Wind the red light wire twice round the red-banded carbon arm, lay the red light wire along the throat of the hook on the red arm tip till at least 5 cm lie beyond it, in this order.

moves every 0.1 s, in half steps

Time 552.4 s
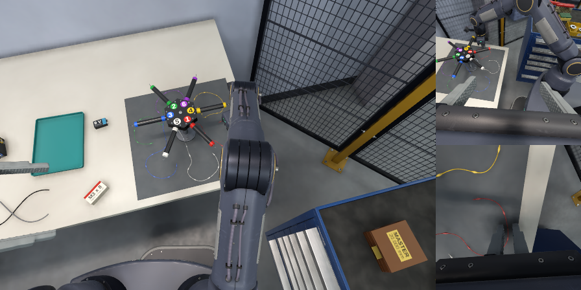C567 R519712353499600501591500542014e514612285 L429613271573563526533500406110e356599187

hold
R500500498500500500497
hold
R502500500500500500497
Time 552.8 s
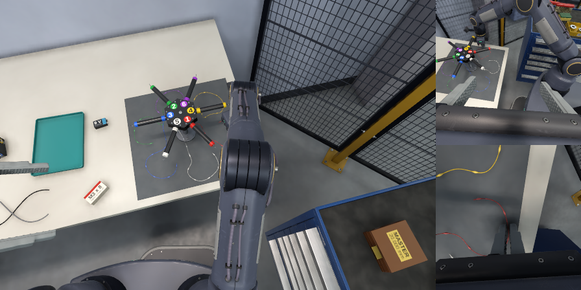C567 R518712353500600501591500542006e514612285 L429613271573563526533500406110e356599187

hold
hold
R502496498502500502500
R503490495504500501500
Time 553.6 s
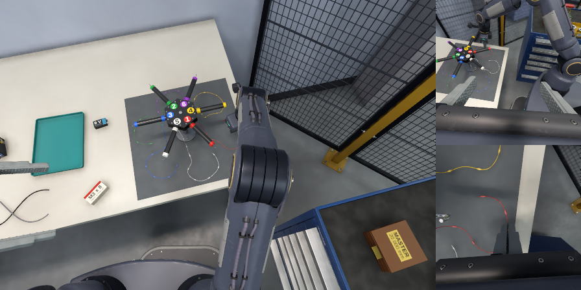C567 R521706350493599514591500542001e518605279 L429613271573563526533500406110e356599187

R517468475530500514500
R517468475530500514500
R515470476528500512500
R513474478526500512500
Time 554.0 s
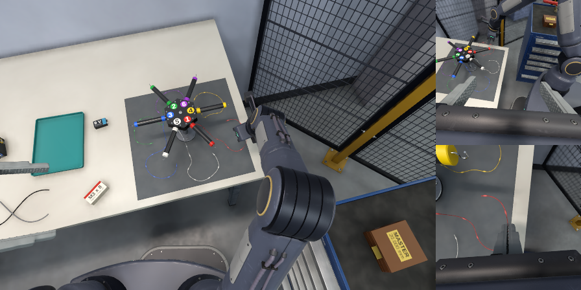C567 R524699345484592535591500542001e528596266 L429613271573563526533500406110e356599187

R510480484520500509500
R508486489513500506500
hold
hold
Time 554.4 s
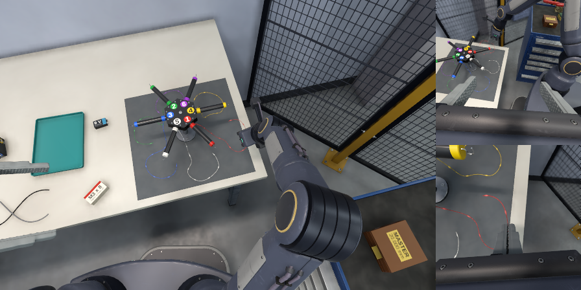C567 R525697343481588543591500541001e535594259 L429613271573563526533500406110e356598187

R500498498
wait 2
Re484496504
Re469494509
Re461494512
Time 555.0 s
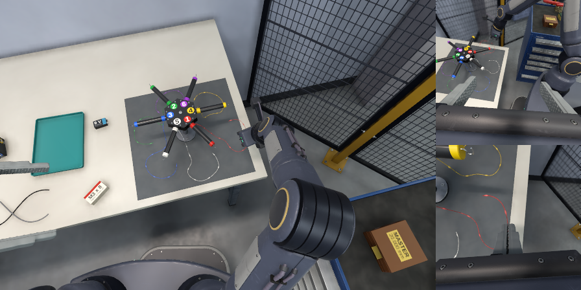C567 R525697343481588543591500541001e531593260 L429613271573563526533500406110e356599187

Re457494512
R500500498e456496515
Re454498515
Re452500515
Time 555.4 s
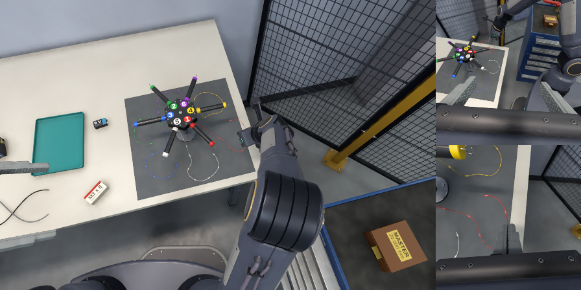C567 R525697343481588542591500541001e522592263 L429613271573563526533500406110e356598187

R500498498e448502516
Re444504518
Re442508519
Re438512521
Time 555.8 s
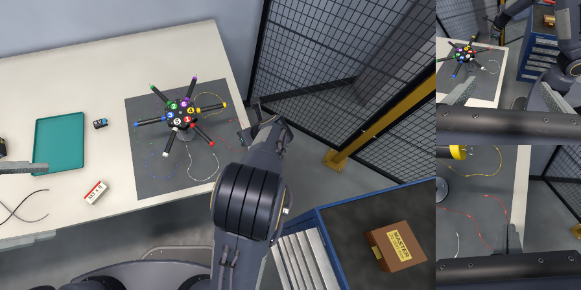C567 R525697343481588543591500541001e510593266 L429613271573563526533500406110e356598187

Re437518523
R502496498504500501500e463510511
R503494495507498503500e505496495
R508486489513496506500
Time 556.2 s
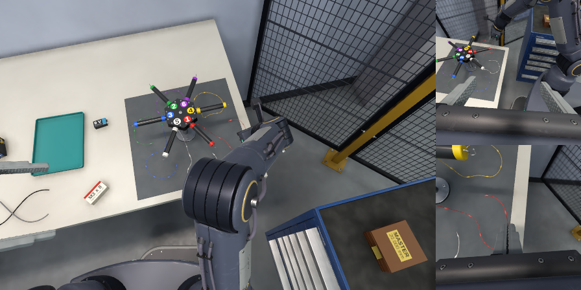C567 R525697343480587544591500542001e503594268 L429613271573563526533500406110e356599187

R512480484520494509500
R515476478524494515500
R514474474529492516500
R511474462528490514500
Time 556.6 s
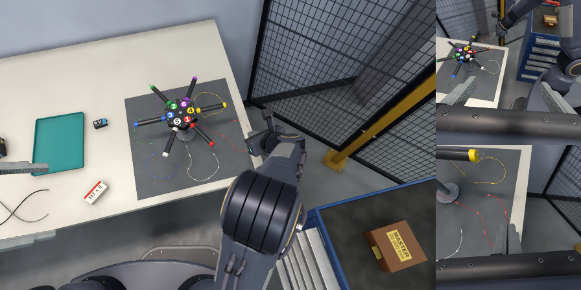C567 R528692339469576558589501546001e517590261 L429613271573563526533500406110e356599187

R501478449524488513500
R488488431518486510500
R475496415511484506500
R460500407507480503500
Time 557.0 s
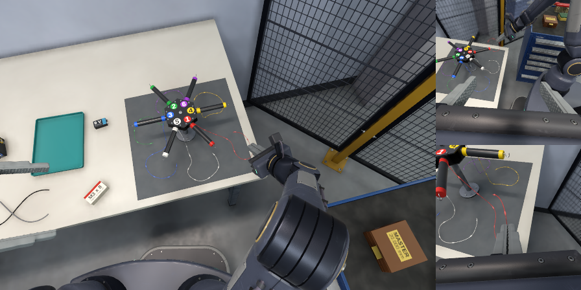C567 R527689327459565564584500554001e527586251 L429613271573563526533500406110e356598187

R446502409502480502500
R433500417500480500500
R422496422498478498500
R414488434496480499500
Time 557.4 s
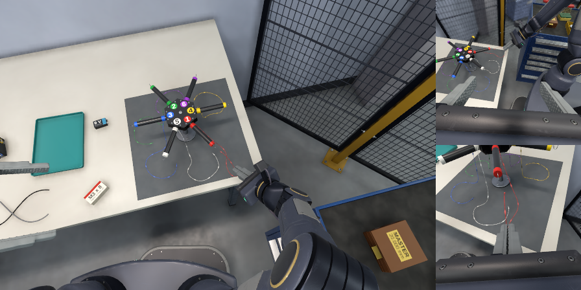C567 R512689307449564557574499567001e530583238 L429613271573563526533500406110e356598187

R409480446496482499500
R409468459498486498500
R411456471498490498500
R425446485498496498500
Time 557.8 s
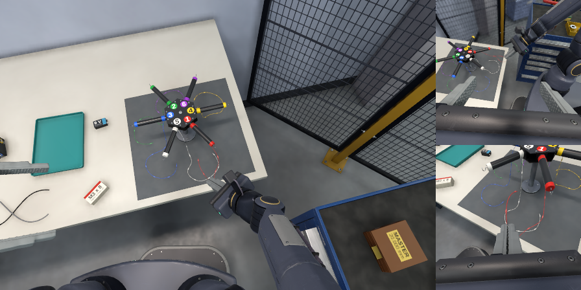C567 R493683297444566551567500574001e533581222 L429613271573563526533500406110e356598187

R437436495498500498500
R446430506498504500500
R451424513500506502500
R456422517502508502500
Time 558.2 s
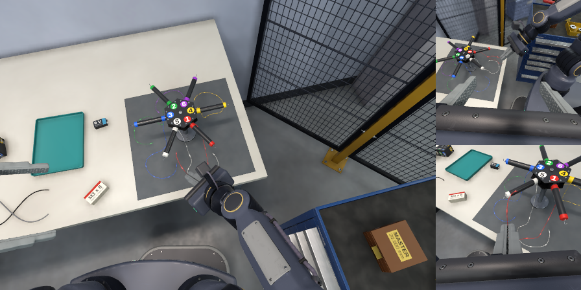C567 R480668298446566551568499573001e539583211 L429613271573563526533501406110e356598187

R459414522500508502500
R464408531501508504500
R472408541503508504500
R474408546505508505500
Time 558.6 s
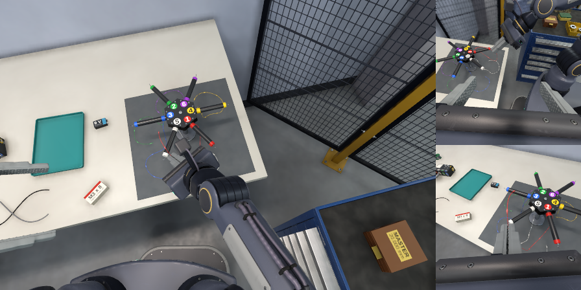C567 R472648305448565556573499569001e539583209 L429613271573563526533501406110e356598187

R479410554505508505500
R486412559505508503500
R492420568505508503500
R499428577505508505500
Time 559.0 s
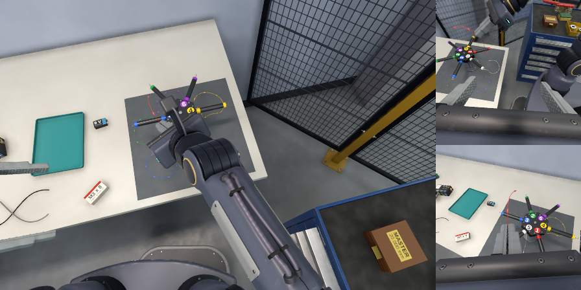C567 R468630318450561561577499564001e536582215 L429613271573563526533501406110e356598187

R508438586505508505500
R515444591505508503500
R525456589505508503500
R537464588505510503500
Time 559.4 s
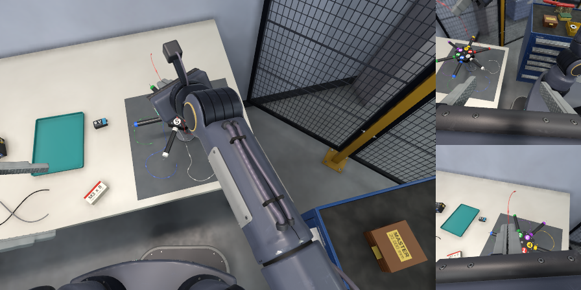C567 R471618337451558565580500560001e531581227 L429613271573563526533501406110e356598187

R554482581505510503500
R567498573504512501500e502510544
R579512569502514502500
R582522567502514502500
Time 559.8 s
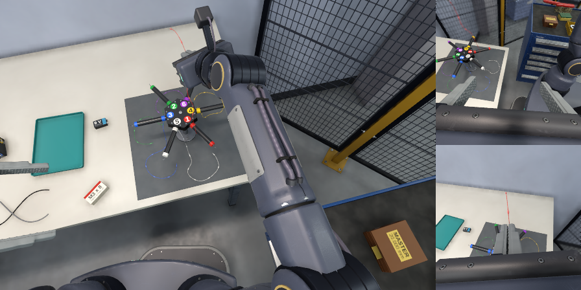C567 R483616353456557570584500554001e530583238 L429613271573563526533501406110e356599187

R580534561502512500500
R577544557502512500500
R574552552502514500500
R573560544500514500500
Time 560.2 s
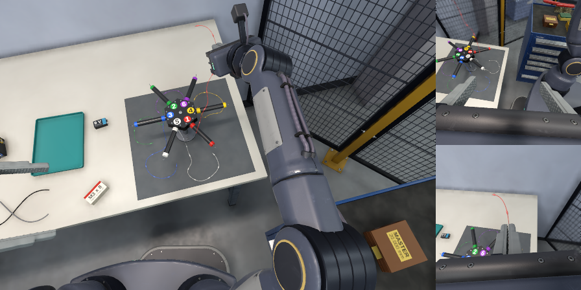C567 R502626368463556574590500544001e532586247 L429613271573563526533501406110e356599187

R574570536500512500500
R573576528500510500500
R569580516498508498500
R564584509498508498500
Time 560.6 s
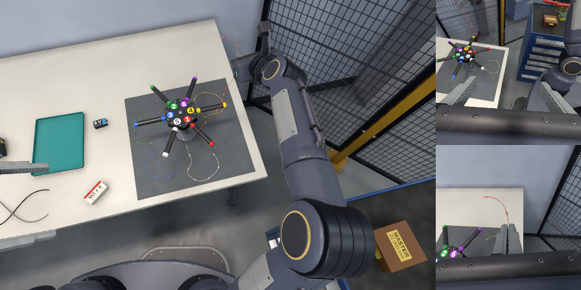C567 R517643375469557576593500537001e536591254 L429613271573563526533500406110e356599187

R559590500498506498500
R549592493
R542598486498502498500
R537600478
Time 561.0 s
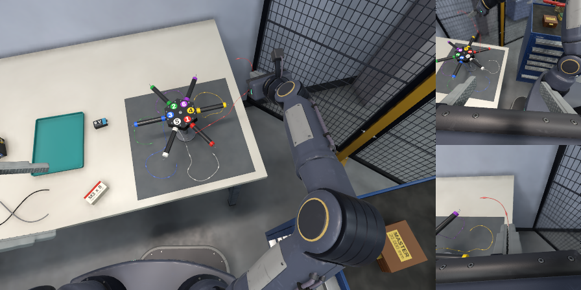C567 R528661375472558576594500535001e544598258 L429613271573563526533500406110e356599187

R524600472
R515602467
R501600467502500502500
R489598469507500503500
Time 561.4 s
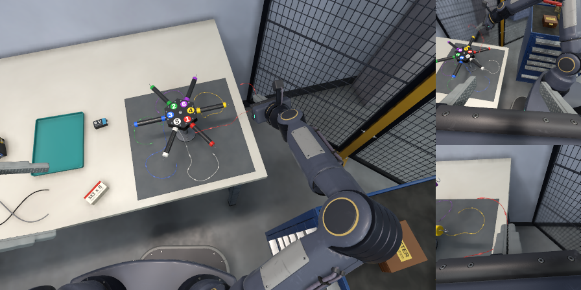C567 R532686368472558576594500534001e558609258 L429613271573563526533500406110e356599187

R482588474507500503500
R481572481506500501500
R480550487504498501500
R487532492
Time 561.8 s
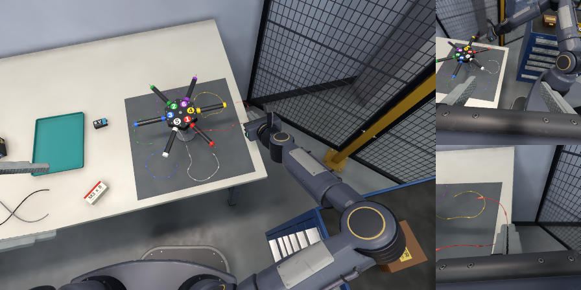C567 R528702364471555579594500535001e572628258 L429613271573563526533500406110e356599187

R491514495
hold
R500498498
hold
hold
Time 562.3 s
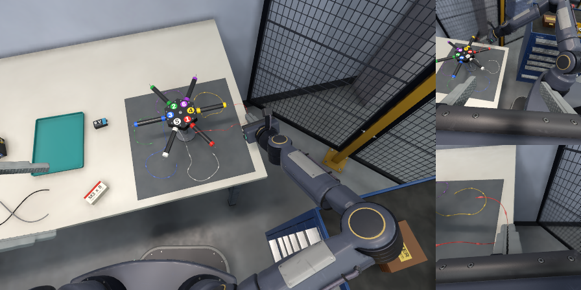C567 R527705363471555579594500535001e573630258 L429613271573563526533500406110e356599187

hold
hold
hold
R500498498500500500519
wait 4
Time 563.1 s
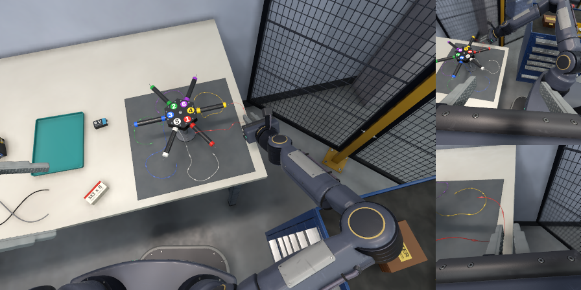C567 R527705364471555578594500535020e573630258 L429613271573563526533500406110e356598187

hold
hold
R501496496500496500500
R503494492500488500507
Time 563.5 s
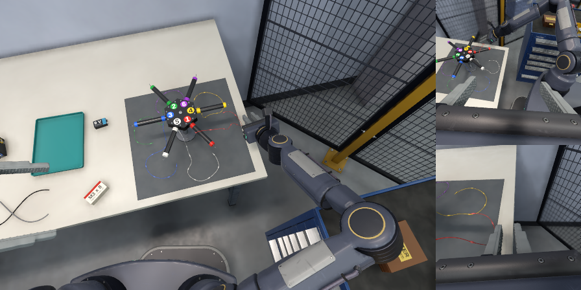C567 R528704363470555578593500536020e573630258 L429613271573563526533500406110e356598187

R506490489500480500500
R508488487500474500512
R510486486500468498500
R510486484498466498500
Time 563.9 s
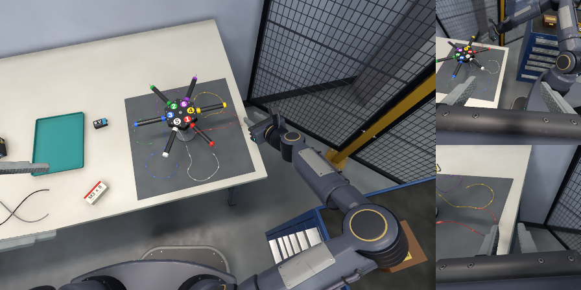C567 R529702361456555571585500553032e572627256 L429613271573563526533501406110e356599187

R510486484498466500500e498498500
R508486485500466500503e502508502
R506486485500468500500e501510506
R504486485500466500500e500512512
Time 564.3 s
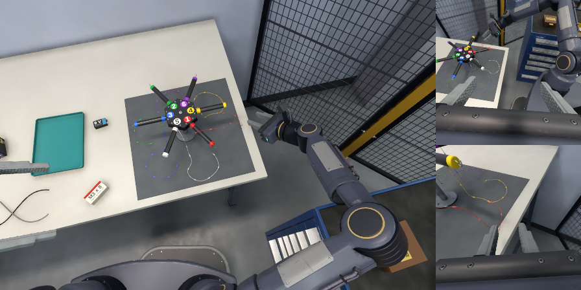C567 R531699358440556557569500573035e572627257 L429613271573563526533501406110e356599187

R506488485500466500500e498516516
R506486487500466500500e497518519
R504486487500468500500
R502488488500474500500
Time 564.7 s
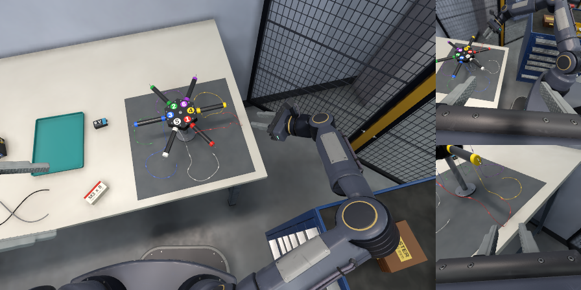C567 R533697356428556540549500587035e571631261 L429613271573563526533500406110e356598187

R503492490500482500500
R501494494500490500500
R500496498
hold
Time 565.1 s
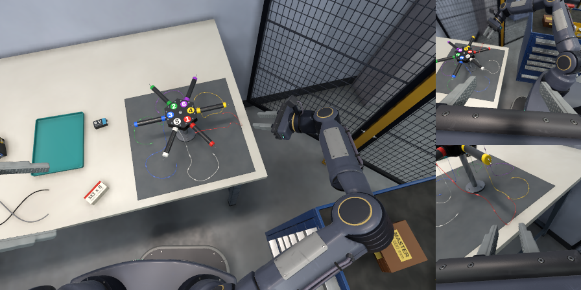C567 R533696354424556534541500591035e571632263 L429613271573563526533501406110e356599187

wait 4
R498498498
hold
hold
R494500499500496500500
R488502498500490500500
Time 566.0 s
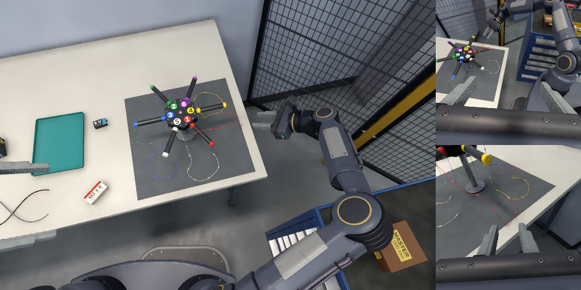C567 R533696354424556533540500591035e571633263 L429613271573563526533501406110e356599187

R477508497500482502500
R467514499503478504500
R461516498503474504500
R459516496500472502497
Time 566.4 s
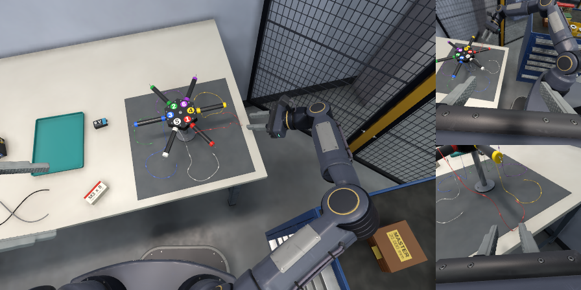C567 R528699354419554523527500596035e568638270 L429613271573563526533501406110e356599187

R459516498500476502500
R462516500500482502500
R470516500500490500500
R476514500500496500500
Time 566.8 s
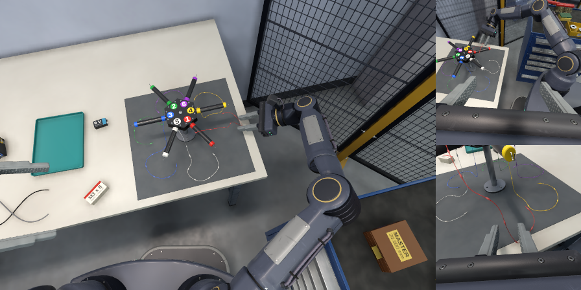C567 R519703355416553509511500599032e564644276 L429613271573563526533501406110e356599187

R482508499
R488504500
hold
R498500498500500500497
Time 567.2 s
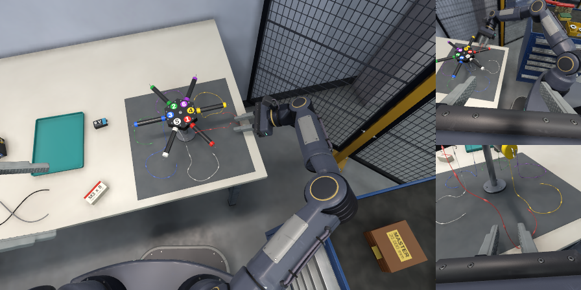C567 R516705355416553509510500599032e563644277 L429613271573563526533501406110e356599187

R500498498
hold
hold
R500498498500500500497
hold
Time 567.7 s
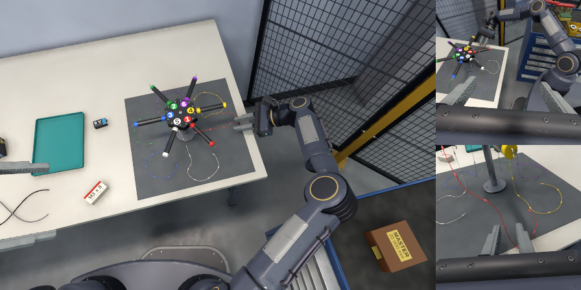C567 R516705355416553508510500599026e563644277 L429613271573563526533501406110e356599187

R500498498500500500497
hold
R500498498500500500497
hold
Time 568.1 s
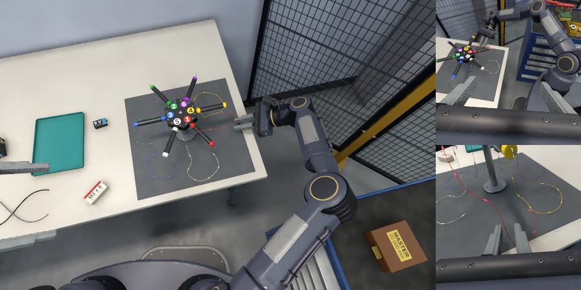C567 R516705355416553508510500599020e563644277 L429613271573563526533500406110e356599187

R500498498502500500497
hold
R500498498500500500497
hold
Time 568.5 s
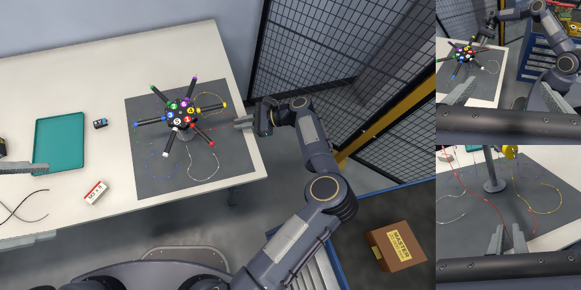C567 R516704355416553509510500599014e563644277 L429613271573563526533501406110e356599187

R498500498500500500497
hold
R500498498500500500497
hold
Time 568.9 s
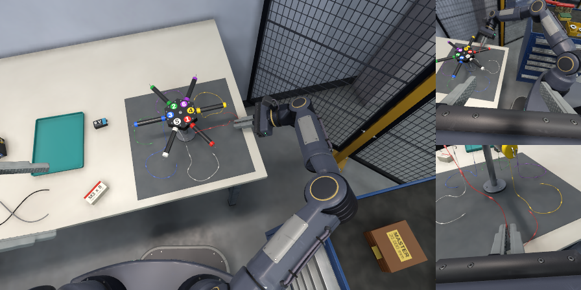C567 R516705355416553509510500599006e563644277 L429613271573563526533500406110e356599187

R500498498500500500497
hold
hold
hold
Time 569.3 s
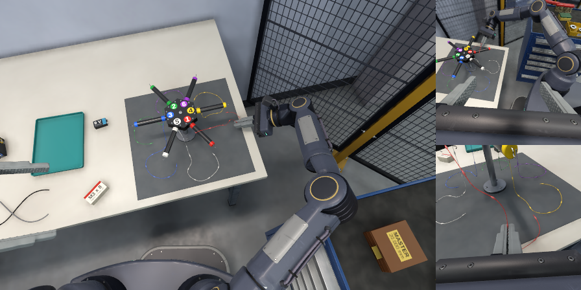C567 R516705355416553509510500599001e563644277 L429613271573563526533501406110e356599187

R500496502500504498500
R499494508500508498500
R499492510500510498500
R501492510502508498500
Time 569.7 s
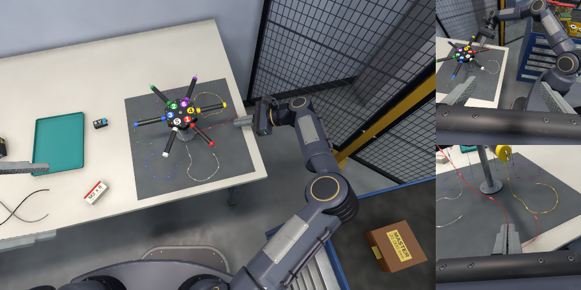C567 R516704356416554512514500599001e563643276 L429613271573563526533501406110e356599187

hold
R500496500500502500500
R498498498
hold
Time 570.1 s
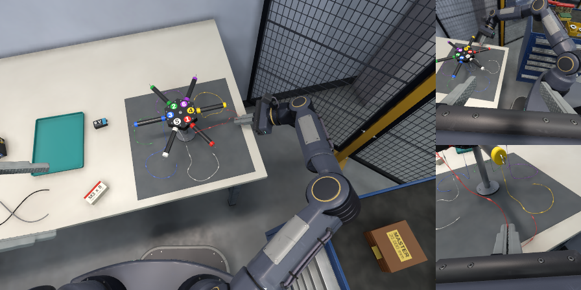C567 R516703357417554514517500599001e563642276 L429613271573563526533501406110e356599187

hold
hold
R495498491
R485498480
R475498465500498500500
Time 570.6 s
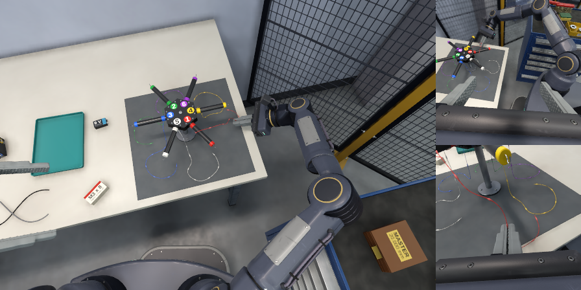C567 R515703355417554514517500599001e564641275 L429613271573563526533500406110e356599187

R464498449500496500500e518476471
R454498434500496498500e519470467
R446498423500494498500
R442500418500494498500
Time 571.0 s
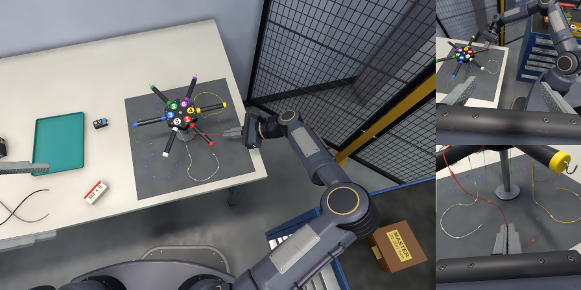C567 R505703342417555511514500599001e568634268 L429613271573563526533500406110e356599187

R441500416
R442498418500502498500
R442498423499506496500
R448498435499508496500
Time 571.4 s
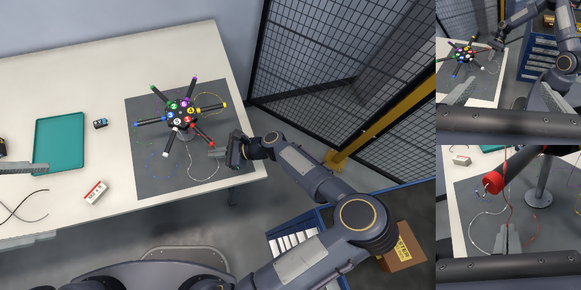C567 R492704325419557513515500599001e569625260 L429613271573563526533500406110e356599187

R458498446500508498500
R470498462500506500500
R482498476500504500500
R492498487
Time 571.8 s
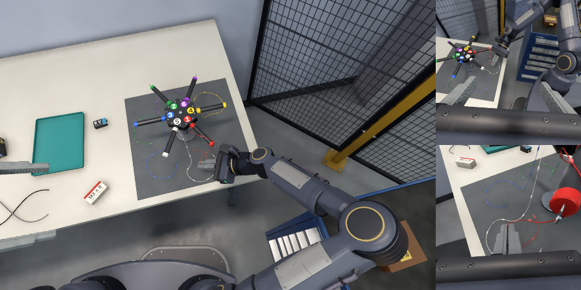C567 R485704316420558517520500598001e569621257 L429613271573563526533500406110e356598187

hold
R500500498500500500500
hold
R498498498
R497496494500504500500
